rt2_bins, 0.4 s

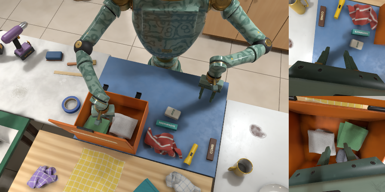R 554 -315 130, 8 -2 -100, 10 -99 2, 43. L 437 203 199, 36 -12 -93, -31 -95 0, 46. Base. Camera 1069 -60 1368, -47 -4 -88, -5 100 -2

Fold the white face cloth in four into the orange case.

0 130 150 126 132 128 179 156 128 128 128 128 128 128 149 128 128 128
